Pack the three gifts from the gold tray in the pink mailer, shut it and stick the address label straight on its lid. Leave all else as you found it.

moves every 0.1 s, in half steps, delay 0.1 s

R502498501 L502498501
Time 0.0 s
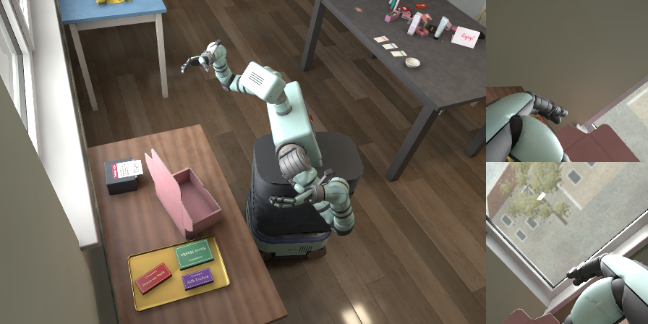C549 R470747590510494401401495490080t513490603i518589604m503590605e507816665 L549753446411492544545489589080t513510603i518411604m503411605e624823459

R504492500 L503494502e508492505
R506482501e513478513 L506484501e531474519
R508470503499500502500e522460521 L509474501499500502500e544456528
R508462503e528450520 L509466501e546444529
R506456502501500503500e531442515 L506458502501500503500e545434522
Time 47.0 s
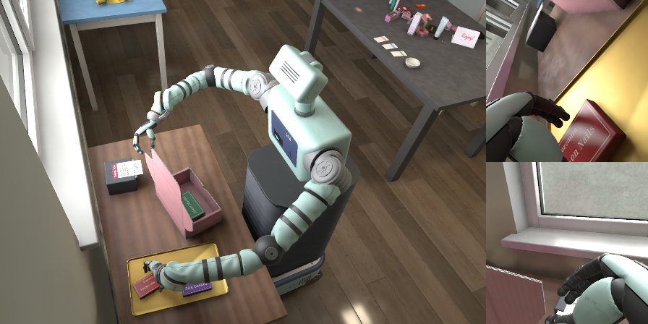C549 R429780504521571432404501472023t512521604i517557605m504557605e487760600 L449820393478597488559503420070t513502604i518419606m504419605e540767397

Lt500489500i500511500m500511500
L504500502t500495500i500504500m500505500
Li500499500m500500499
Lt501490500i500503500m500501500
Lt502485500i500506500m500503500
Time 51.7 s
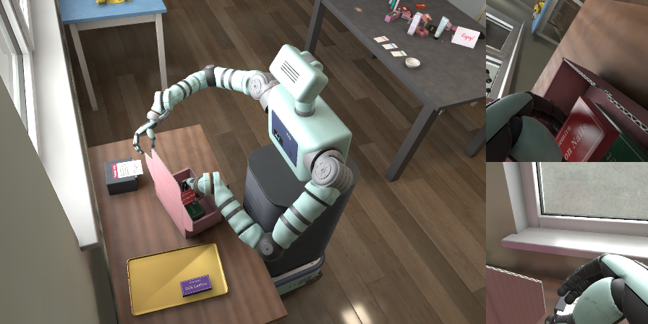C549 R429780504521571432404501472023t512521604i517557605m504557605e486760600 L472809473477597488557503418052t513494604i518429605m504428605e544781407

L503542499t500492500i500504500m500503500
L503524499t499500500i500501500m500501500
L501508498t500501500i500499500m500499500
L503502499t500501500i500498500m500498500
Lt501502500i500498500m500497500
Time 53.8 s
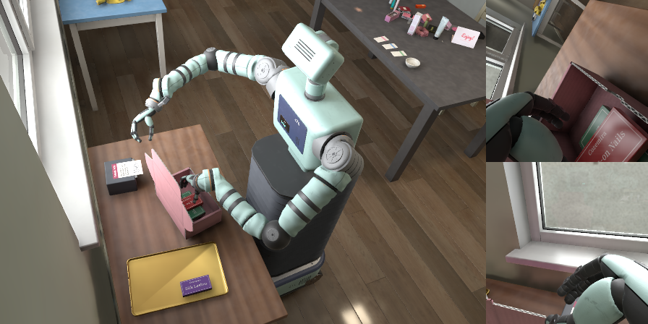C549 R429764504520571432404500472023t512521604i517557605m504557605e487738600 L472802473476596487556503417069t513501605i518420605m503419605e547761408

R503498499
R503494499500500500500
hold
L505494494
L512490481502502501500
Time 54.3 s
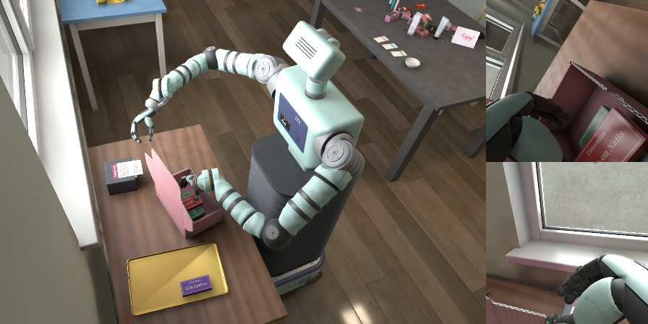C549 R429765504520570432404500472023t512521604i517557605m504557605e487737600 L472803473477597488556503417070t513502605i518420605m503419605e546760407

L520484466502504501500
L530478439499508502500
L541474418499512502500
L546474409500512500500
L546478404500512500500t500499500i500501500m500501500
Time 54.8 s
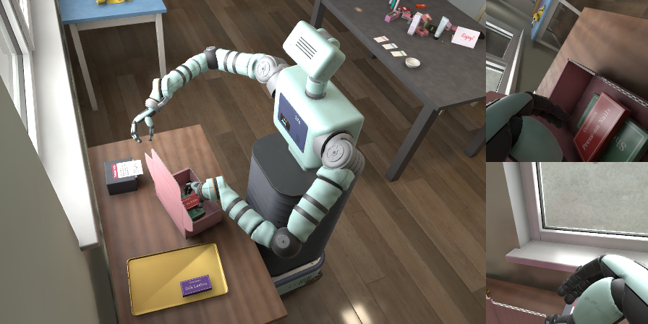C549 R429765504520570432404500472023t512521604i517557605m504557605e487737600 L478799460475596489551504414070t513502605i518419605m503419605e554756396

L542484402500512500500
L540488401500512500500
L535494399500512500500
L527502397500512500500m500501500
R503496499 L519508395500510500500
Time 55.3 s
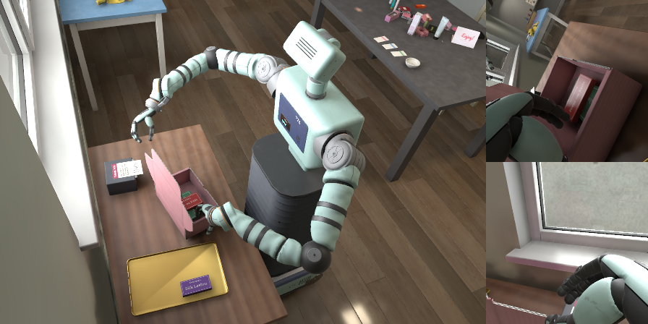C549 R429765504520570432404500472023t512521604i517557605m504557605e487737600 L489796433473596492541504409068t513501605i518420605m503420605e572745380

L511514397499510497500
L499518398499510497500
L489522400500508500500t500499500i500501500
L483524408500506500500
L479522419498504499500
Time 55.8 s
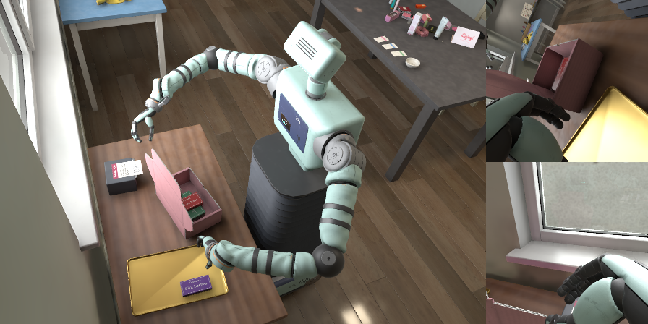C549 R429765504520571432404500472023t512521604i517557605m504557605e487737600 L490800405474596496533505406067t513501605i518421605m503421605e577744378

R502496501 L482514443
L490508468
hold
L501498498
L502496501
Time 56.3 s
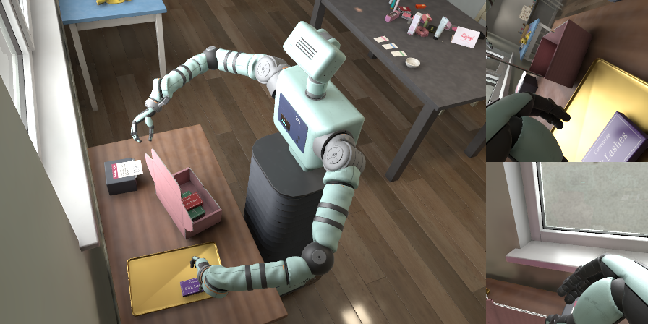C549 R429765504520571432404500472023t512521604i517557605m504557605e487737600 L486805391474596496531504405066t513500605i518421605m503421605e572746381

hold
hold
L502512501
L500528500
L500544500501500498500
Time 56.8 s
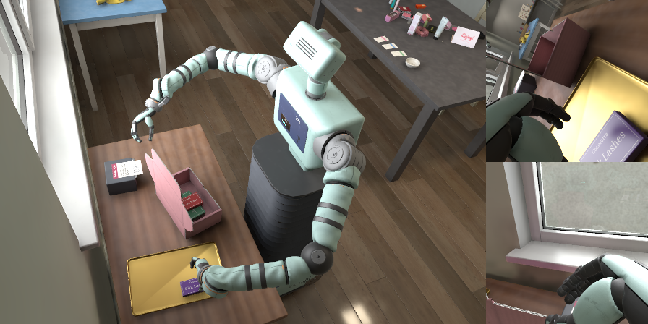C549 R429765504520571432404500472023t512521604i517557605m504557605e487737600 L486807391474596495531504405066t513500605i518421605m503421605e572746381

L499554502
L500548500
L502538501t500498500i500504500m500503500
L502524501498500499500t500492500i500509500m500508500
L502512501t500488500i500513500m500512500
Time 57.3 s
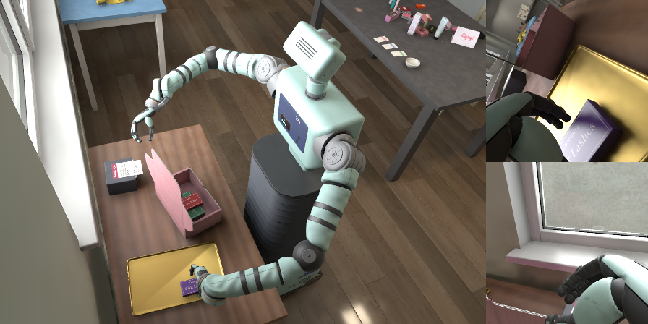C549 R429765504520571432404500472023t512521604i517557605m504557605e487737600 L486820391475597496531504405063t513499605i518424605m504422605e567753386

L502502501500500500500t500489500i500506500m500511500
Lt500496500i500505500m500505500
Lt500499500i500502500m500500499
Lt501494500i500505500m500501500
Lt501488499i500508499m500503499
Lt501486498i500509499m500504499
Lt501485498i499509499m500505499
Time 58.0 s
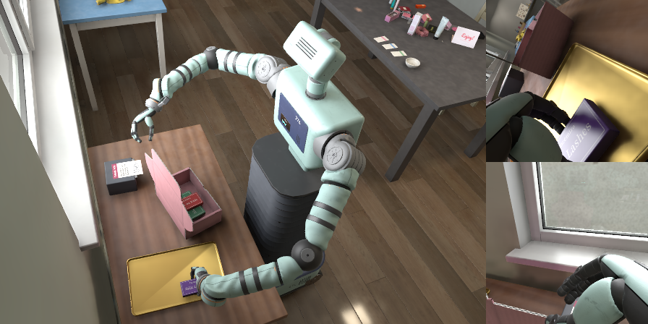C549 R429765504520571432404500472023t512521604i517557605m504557605e487737600 L485821391475597496531504405046t512491605i518433605m504432605e567754387

Li499510499m500506500
hold
hold
L502494501
L504486502
L508470511
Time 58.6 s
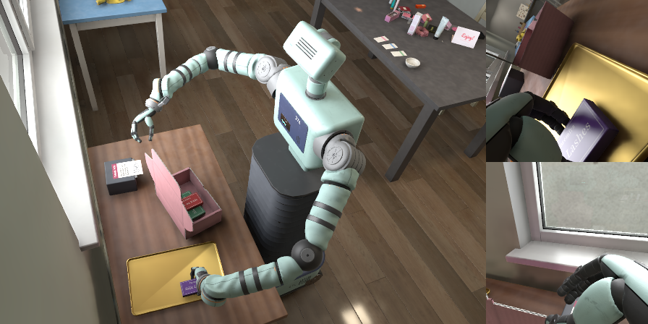C549 R429765504520571432404500472023t512521604i517557605m504557605e487737600 L485821391475597496531504405044t512490604i517434605m503433606e567754387

L514458525
L525456547501498498500
L534456570501496498500
L538460583503492499500
L537464589503490499500
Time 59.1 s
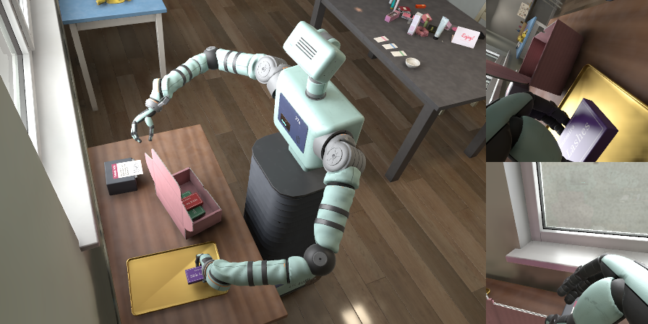C549 R429765504520571432404500472023t512521604i517557605m504557605e487737600 L490811401476597495533503405044t513490604i517434605m503433606e576750381

L531464591501488498500
L523462593501486498500e501478489
L511460596503488499500
L500462595503488499500
L483468593503486499500
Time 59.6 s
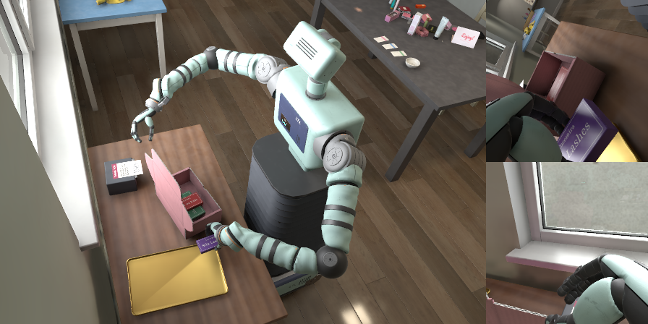C549 R429765504520571432404500472023t512521604i517557605m504557605e487737600 L497802426478597493543503410044t513490604i517434605m503433606e580744378

L468472592502486501500
L458478589500488500500
L449484584500488500500
L442492580501490503500
L440498579501494503500
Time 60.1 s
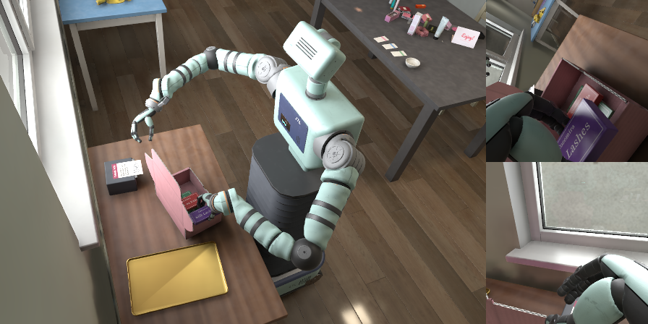C549 R429765504520571432404500472023t512521604i517557605m504557605e487737600 L487796450479597490554503416044t512490604i517434605m503433606e562750386

L442502576499496502500
L446504569
L461504549
L478502529501500503500
L492500511
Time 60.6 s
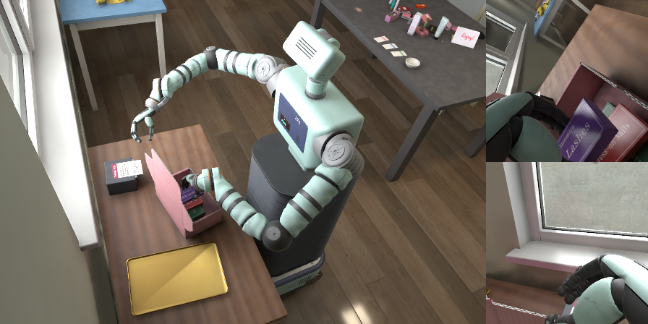C549 R429765504520570432404500472023t512521604i517557605m504557605e487737600 L472797470479597489557503418044t513490604i517434605m503433606e545754403

hold
hold
hold
hold
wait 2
L504496497
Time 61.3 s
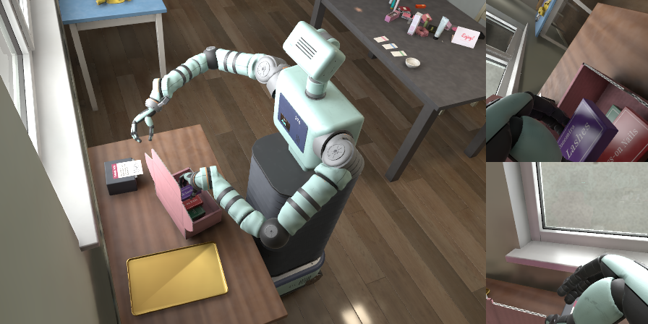C549 R429765504520570432404500472023t512521604i517557605m504557605e487737600 L470797471478597489557504418044t513490604i517434605m503433606e544754404

hold
hold
hold
L501512498
L501528498
L502544496
